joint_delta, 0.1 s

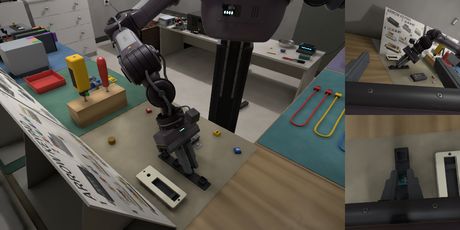R joints 61 31 -62 75 -65 -12 -123, 610 -67 34, 24 45 -86, 88 -47 0, 14. L joints -7 76 7 99 -27 52 -95, 528 300 272, 44 -90 -7, -82 -43 39, 110. Torso joints 684. Camera 1012 -11 501, -77 -20 -60, -25 97 0

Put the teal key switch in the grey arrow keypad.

R507508507519484500517486 L498500502500500500500500
